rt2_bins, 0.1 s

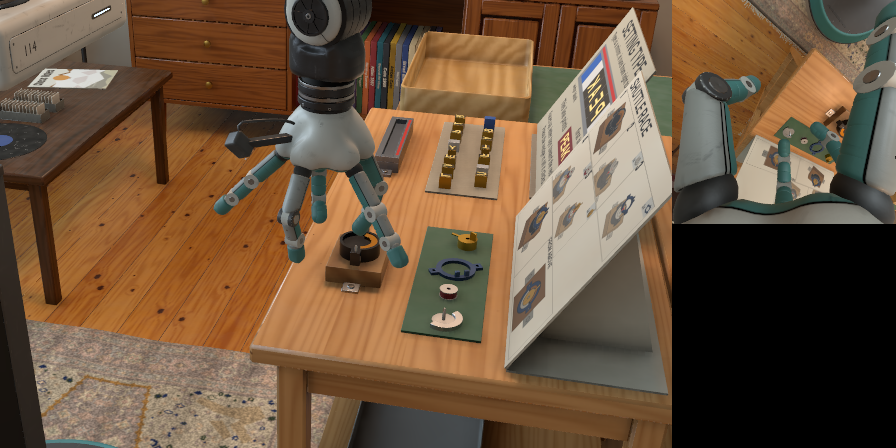R 560 -127 187, 0 0 -100, 27 96 0, 80, tips 0 -55 147, 113 -37 129, 26 36 147, -26 36 147, -113 -37 129. Camera 783 -991 661, -21 86 -46, 97 25 3

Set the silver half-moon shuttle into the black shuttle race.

0 139 139 121 128 128 122 159 128 131 128 128 128 128 126 126 128 130 126 128 128 128 128
